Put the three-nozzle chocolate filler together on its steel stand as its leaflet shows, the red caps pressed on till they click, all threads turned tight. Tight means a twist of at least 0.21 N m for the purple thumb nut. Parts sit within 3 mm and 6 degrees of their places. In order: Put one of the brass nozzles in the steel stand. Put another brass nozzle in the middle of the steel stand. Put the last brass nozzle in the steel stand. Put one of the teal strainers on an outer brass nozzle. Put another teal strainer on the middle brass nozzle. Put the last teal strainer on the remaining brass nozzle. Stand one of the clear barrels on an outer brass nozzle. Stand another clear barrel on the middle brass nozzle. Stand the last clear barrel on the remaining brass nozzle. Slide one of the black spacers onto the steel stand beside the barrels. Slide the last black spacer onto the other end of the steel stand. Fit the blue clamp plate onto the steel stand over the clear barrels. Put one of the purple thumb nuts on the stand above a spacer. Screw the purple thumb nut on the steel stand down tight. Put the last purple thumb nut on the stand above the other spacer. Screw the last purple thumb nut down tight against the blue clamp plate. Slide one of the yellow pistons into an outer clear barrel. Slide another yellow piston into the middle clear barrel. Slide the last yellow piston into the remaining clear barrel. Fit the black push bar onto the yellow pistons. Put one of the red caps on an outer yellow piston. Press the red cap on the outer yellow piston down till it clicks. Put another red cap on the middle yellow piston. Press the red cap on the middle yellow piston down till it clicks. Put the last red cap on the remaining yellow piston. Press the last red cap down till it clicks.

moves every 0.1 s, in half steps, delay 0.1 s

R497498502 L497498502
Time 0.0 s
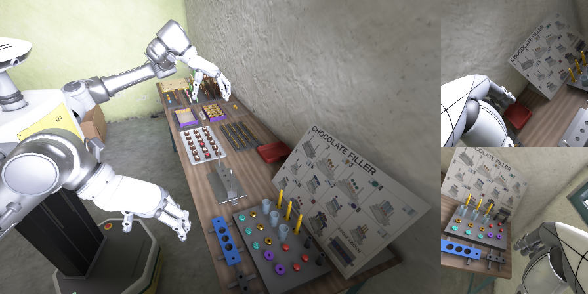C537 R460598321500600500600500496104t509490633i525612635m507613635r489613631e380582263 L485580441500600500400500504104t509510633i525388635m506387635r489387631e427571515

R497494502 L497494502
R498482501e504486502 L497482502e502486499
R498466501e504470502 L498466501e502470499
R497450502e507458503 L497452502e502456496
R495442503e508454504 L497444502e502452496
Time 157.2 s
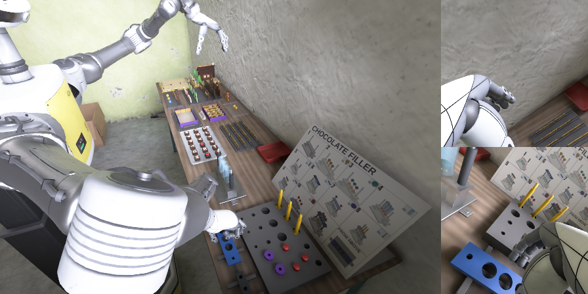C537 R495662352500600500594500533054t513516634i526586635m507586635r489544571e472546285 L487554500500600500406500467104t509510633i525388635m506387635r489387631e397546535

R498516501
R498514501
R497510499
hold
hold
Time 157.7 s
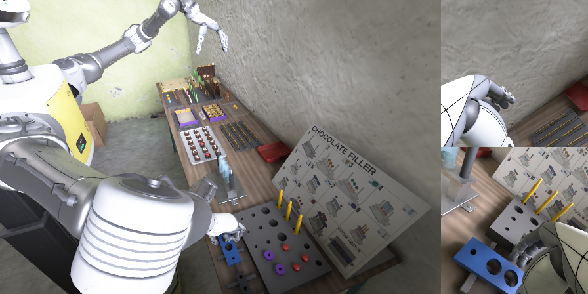C537 R495666352500600500594500533053t513516634i526586635m507585635r489544571e473549285 L487554500500600500406500467104t509510633i525388635m506387635r489387631e397546535

R500500500m499502501
Rt501505500i500497500m500497500
Rt501506500i500495500m500496500
Rm500495500
Rt501504500i500495500m500495500
Rt501503500i500495500m500496500
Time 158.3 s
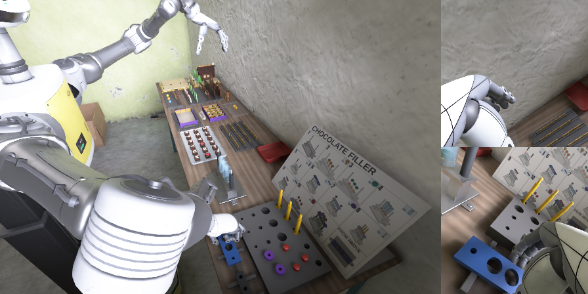C537 R495666352500600500594500533044t514521634i526582635m507581635r489544571e473550286 L487554500500600500406500467104t509510633i525388635m506387635r489387631e397546535

Rt500499500m500501500
Rt500501500i500501500m500499500
Rt501509499i499498500m500496499r500500499
Rt502518497i499494499m499491498r500500497
Rt502522495i499489498m499490497
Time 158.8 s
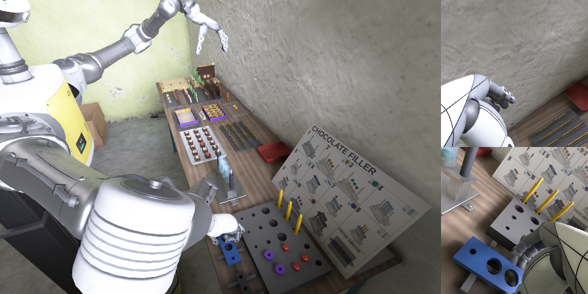C537 R495666352500600500594500533042t514521634i526579635m507579635r489544571e473550286 L487554500500600500406500467104t509510633i525388635m506387635r489387631e397546535

Rt501520495m499490497r500500497
R497496499t501521495i499488498m500488497r500500497
R498482501t501521495r500500497
R498460501t501521495r500500497
R498432508t501521495r500501497
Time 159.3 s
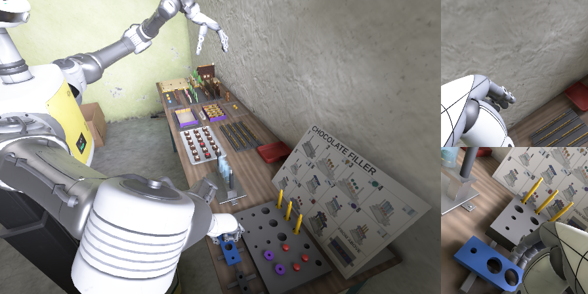C537 R495665352500600500594500533039t514523634i526578636m507578635r489544566e473549285 L487554500500600500406500467104t509510633i525388635m506387635r489387631e397546535

R498410518t501521495r500501497e487436502
R498398533t501521495r500501497
R498400547t501521495r500501498
R497410563t501521495
R499420576t501521495r500502499
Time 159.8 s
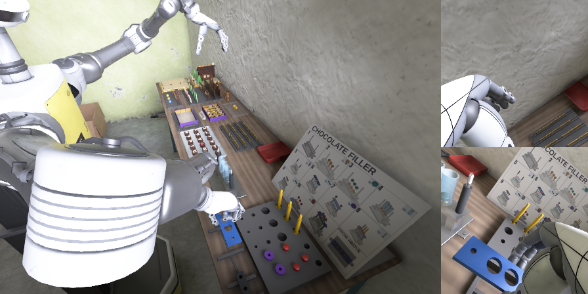C537 R495644358500600501594499533039t514523634i526578636m507578636r489545561e469534285 L487554500500600500406500467104t509510633i525388635m506387635r489387631e397546535

R499434588t501521495
R499446598t501521495e535466587
R498458603t501521495
R499468608t501521495
R500480609t501521495
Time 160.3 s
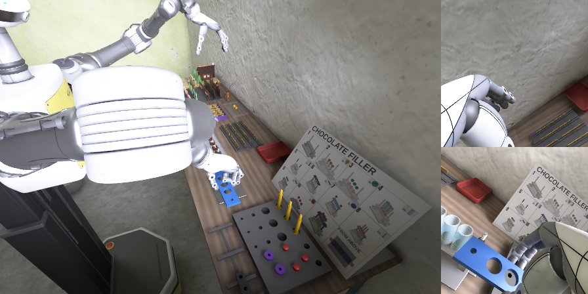C537 R496629378500600500594500533039t514523634i526578636m507578636r489547560e476525302 L487554500500600500406500467104t509510633i525388635m506387635r489387631e397546535

R500490609t501521495
R498500603t501521495e526508608
R498506596t501521495
R498512579t501521495
R498516554t501521495
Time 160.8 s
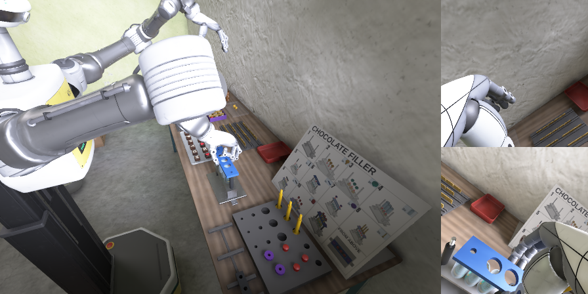C537 R496626405500600500594500533039t514523634i526578636m507578636r489547560e483525329 L487554500500600500406500467104t509510633i525388635m506387635r489387631e397546535

R499514530t501521495
R500508510t501521495
Rt500521495
R498498497t500521495
Rt500521495
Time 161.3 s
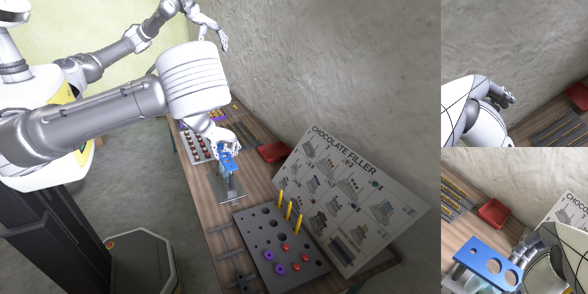C537 R497630416500600500594500533039t514523634i526578636m507578636r489547560e485528337 L487554500500600500406500467104t509510633i525388635m506387635r489387631e396546535

Rt500521495
Rt500521495
R498498497t500521495
R497500495501500497500t500521495
R497506495t500521495
R498512497t500521495
R499520498t500521495
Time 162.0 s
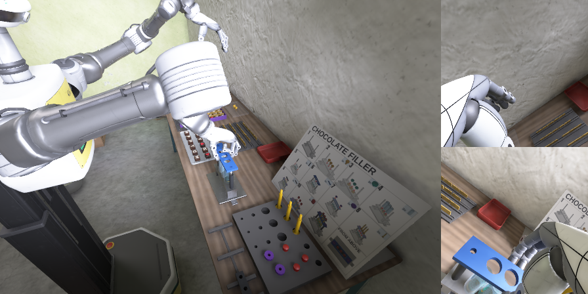C537 R496630416501600500594499533039t514523634i526578636m507578636r489547560e485529337 L487554500500600500406500467104t509510633i525388635m506387635r489387631e396546535

R499524498t500521495
R499524498t500521495
R499520498t500521495
R498516497t500521495
R498510497t500521495
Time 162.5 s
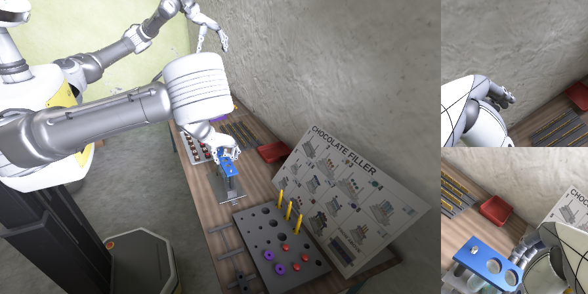C537 R496636416501600500594499533039t514523634i526578636m507578636r489547560e486533339 L487554500500600500406500467104t509510633i525388635m506387635r489387631e396546535

Rt500521495
Rt500521495
Rt500521495
Rt500521495
Rt500516496i499492498m500491497
Rt500505499i500497499m500497499
Rt500499500i500501500m500501500
hold
Ri500501500m500501500
Rt500499500i500501500m500501500
Rt500498500i500503500m500503500
Rt499495500i500506500m500506500r500499503
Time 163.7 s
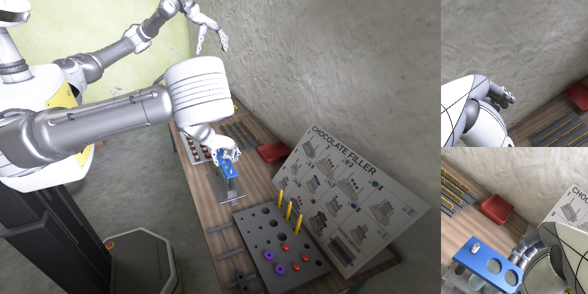C537 R496637416501600500594499533043t514521634i526580636m507580636r489547560e487534339 L487554500500600500406500467104t509510633i525388635m506387635r489387631e396546535

Ri500505500m500505500r500497506
Rt500498500r500497507
R499496498r500498507
R499480498r500499505
R499462496m500499500
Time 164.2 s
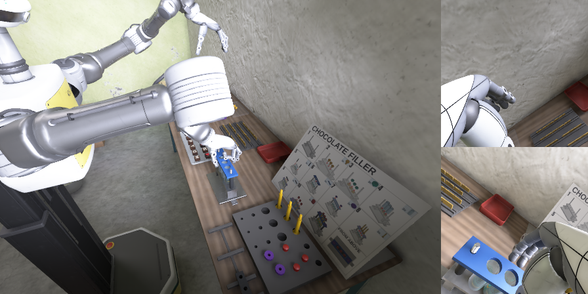C537 R496637416501600500594499533052t513517634i526585636m507585636r489544568e487534339 L487554500500600500406500467104t509510633i525388635m506387635r489387631e396546535

R500460490
R505472479r500500501
R517486454e494486456
R528498428t500502500i500498500m500498500e493490432
R535508406t501505500i500495500m500494500e489496413
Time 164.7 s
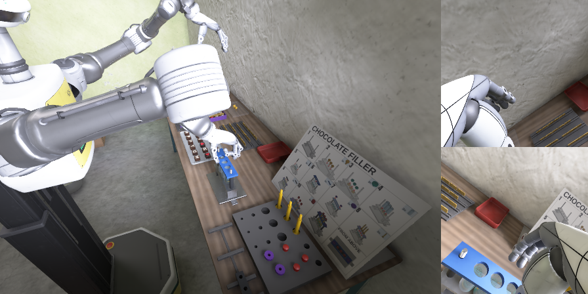C537 R498630412501600500594499533052t513517634i526585636m507584636r489543571e485528333 L486554501500600500406500467104t509510633i525388635m506387635r489387631e396546535

R538512399i500495500
R538516396500502500500t500501500i500499500m500499500
R539518398t500506499i500497499m500497499r500500499
R540520400498502501500t500501500i500498500m500499500r500501500
R539522401t500503500m500497500r500501500e475508428
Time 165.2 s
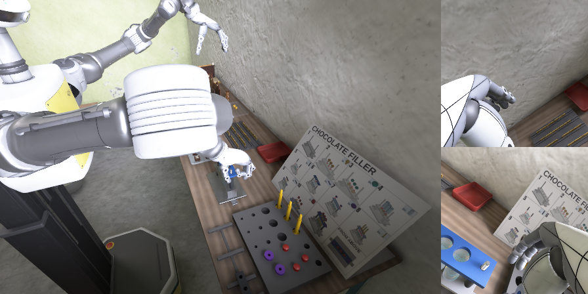C537 R508634387501600501594499533043t514521634i526581635m507580635r489543571e480529310 L487554500500600500406500467104t509510633i525388635m506387635r489387631e396546535

R539522401500502500500t500510499i499494500m499495499r500500498e474506438
R537524402500502500500t500500501i500499500m500501500r500499500
R537528402500502500500t500498500i500501500
R537532402
R537534402500502500500m500501500
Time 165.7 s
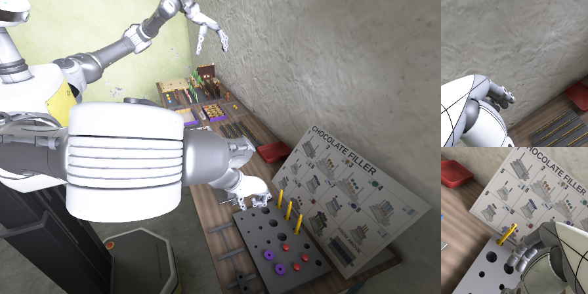C537 R517639364500600500595500532033t515527634i525576635m507576635r489543570e473531292 L487554500500600500406500467104t509510633i525388635m506387635r489387631e396546535

R537536405
R533540414
R528544428
R518540452e503534491
R509536470e505534494
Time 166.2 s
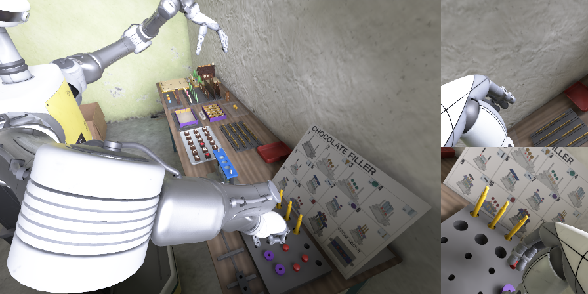C537 R527651339500600500595500531039t514523634i526579635m507578635r489543571e468536283 L487554500500600500406500467104t509510633i525388635m506387635r489387631e396546535

R503520486
hold
R497498502
hold
hold
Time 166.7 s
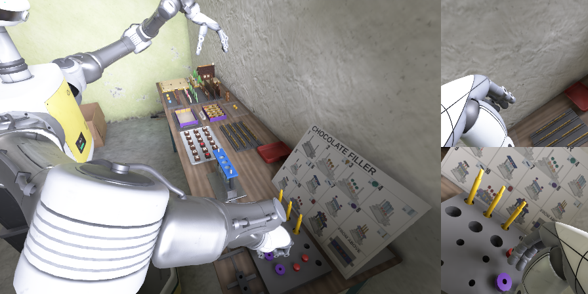C537 R528656335500600500595500531039t514523634i526579635m507578635r489543571e468540281 L487554500500600500406500467104t509510633i525388635m506387635r489387631e396546535

R498504501500502500500
R498512501
R497520499
R497520499
R497516499
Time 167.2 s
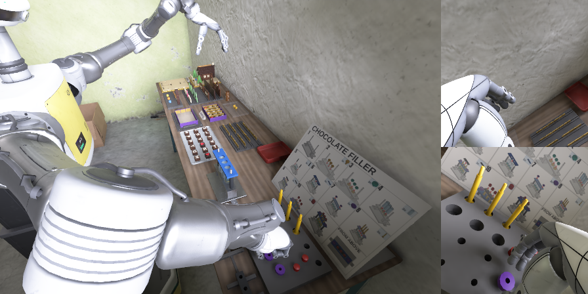C537 R528658335500600500595500530039t514523634i526579635m507578635r489543571e469542282 L487554500500600500406500467104t509510633i525388635m506387635r489387631e396546535

R497510499
R497506499
hold
hold
Rt500501500i500498500m500498500
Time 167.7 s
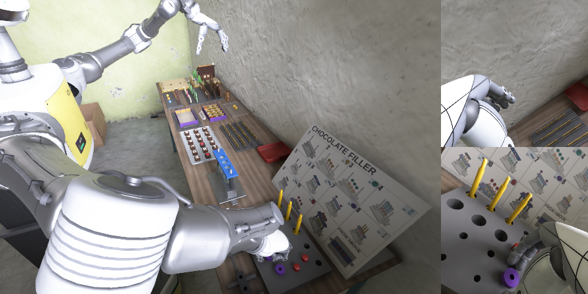C537 R528661335500600500595500530039t514523634i526579635m507578635r489543571e470544282 L487554500500600500406500467104t509510633i525388635m506387635r489387631e396546535

Rt501505500i500495500m500495500
Ri500495500
Ri500495500m500495500
Rt500503500i500495500m500495500
Rt500503500i500495500m500495500
Ri500495500m500495500
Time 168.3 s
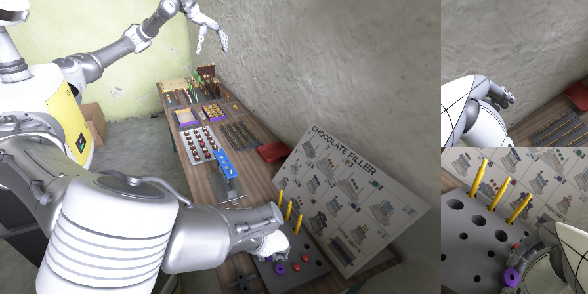C537 R528661335500600500595500530028t515528634i526572636m507572635r489543571e470544282 L487554500500600500406500467104t509510633i525388635m506387635r489387631e396546535

Rt501503500i500495500m500495500
Rt500499500i500494500m500495500
Ri500500499m500498500
Rt501508498i499496498m500497498
Rt502519495i499494497m499495497r500500497
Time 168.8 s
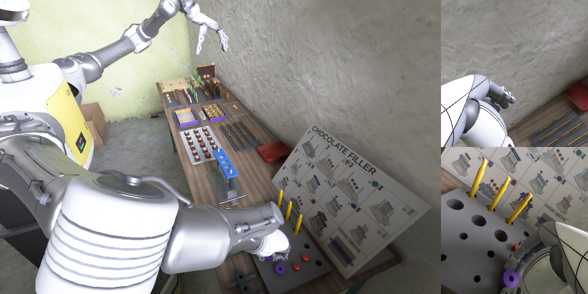C537 R528661335500600500595500530022t515528634i526566636m507566636r489543571e469544282 L487554500500600500406500467104t509510633i525388635m506387635r489387631e396546535

Rt502524493i498490497m499492496
Rt502521494r500500497
R497492502t502520494i498489497m500491496r500500497
R492476513500496500500t501519494i498488496r500500497
R486458529500494500500t501519494r500500497
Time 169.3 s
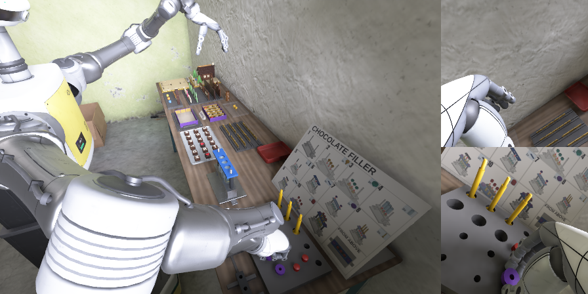C537 R528661335500600500595500530018t516532634i525567635m506566635r489543568e469544282 L487554500500600500406500467104t509510633i525388635m506387635r489387631e396546535

R474444554500488500500t501520494r500501497
R465436577500484500500t501520494r500501497
R460434590500482500500t501520494r500501497
R458438594500480500500t501520494r500501498e514464539
R456442595500480500500t501520494e517462546
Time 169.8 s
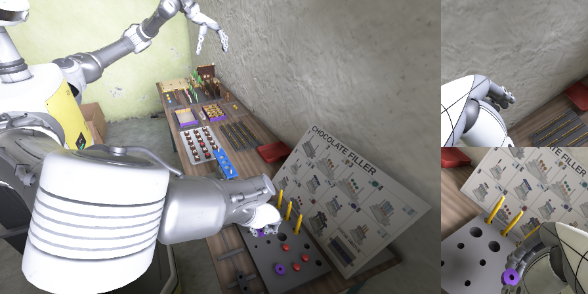C537 R522648349500600500592500540018t515531634i525567635m507565635r489544562e469536284 L487554500500600500406500467104t509510633i525388635m506387635r489387631e396546535

R457446597500480500500t501520494r500502499
R457448597501480502500t501520494
R456450598501478502500t501520494
R457452600500478500500t501520494
R456456598500478500500t501520494e523470572
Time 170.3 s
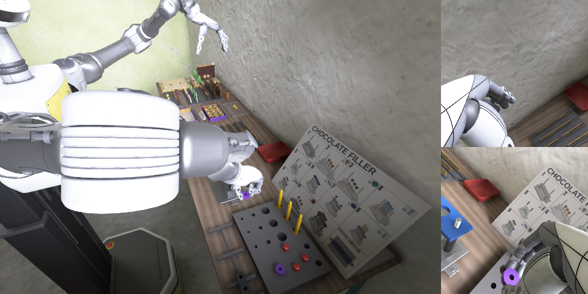C537 R512634374500600500583500556018t515531634i525567635m507565635r489546561e473528295 L487554500500600500406500467104t509510633i525388635m506387635r489387631e397546535

R458464594500480500500t501520494
R461474585500482500500t501520494
R470492562501488502500t500520494
R480504538501492502500t500520494m500492497
R490506517t500520494
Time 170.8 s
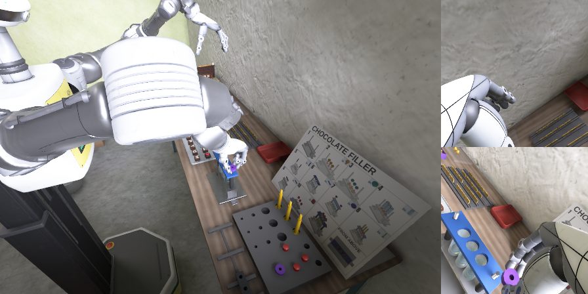C537 R503627395501600499573500568018t515531634i525567635m507565635r489546561e478522311 L487554500500600500406500467104t509510633i525388635m506387635r489387631e396546535

Rt500520494
Rt500520494
Rt500520494i499489497
R499500498t500520494
R500502500502500499500t500520494
